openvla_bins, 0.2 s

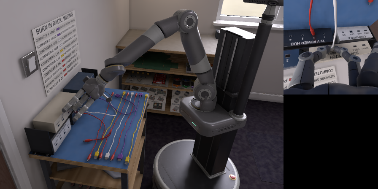R -318 56 1123, -70 66 28, -7 32 -94, 8, tips 0 -12 174, 30 126 155, 0 19 178, -30 126 155. Base. Camera 756, 3 -85 -52

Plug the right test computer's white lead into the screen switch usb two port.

128 128 128 128 128 128 0 128 116 136 128 128 128 128 147 146 128 128 128 128 128 128
